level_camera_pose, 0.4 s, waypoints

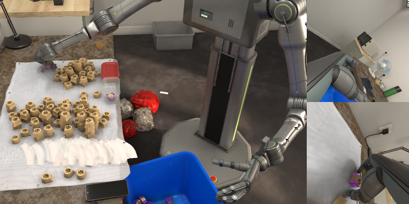R -563 1155 1674, 23 81 54, -92 0 40, 38, tips 18 17 148, 18 94 150, 7 52 89, -12 48 78, -25 47 71. L 261 1001 774, -100 8 0, 0 -9 100, 114, tips 18 13 147, 25 -124 148, 5 -124 149, -15 -125 145, -33 -123 122. Camera 1915, 2 65 76, 100 -3 0
R359789669523581554408500540038t500500500i500500500m500500500r500500500l500500500 L565750444400508500500491600114t500500500i500500500m500500500r500500500l500500500

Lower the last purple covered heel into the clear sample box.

R359789669523581554408500540025t500510500i499491500m500500499l501500500
